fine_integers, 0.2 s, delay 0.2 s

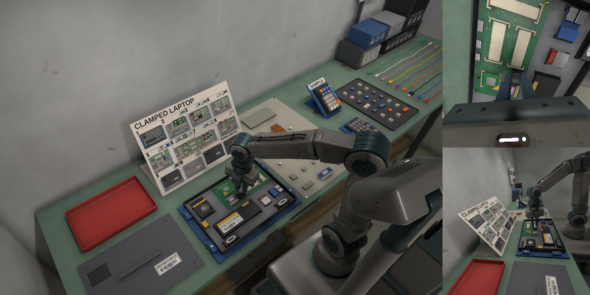R 386 183 61, 0 -1 -100, -92 -40 1, 18. Base. Camera -131 597 986, 58 -37 -73, -56 -83 -2
38624,18260,6096,26203,-17158,74,1775,0,0,0

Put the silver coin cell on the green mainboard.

38452,18652,4914,26224,-17304,32,21,2,0,-4
